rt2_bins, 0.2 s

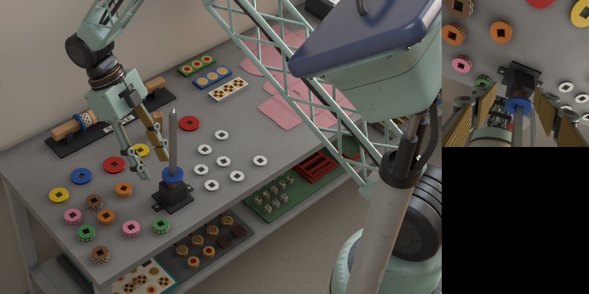R 670 140 116, -48 -15 -86, 29 -96 0, 68. Base. Camera -367 886 1463, 51 -48 -71, -65 -76 4

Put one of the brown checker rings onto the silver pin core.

0 149 157 119 129 125 126 177 128 128 128
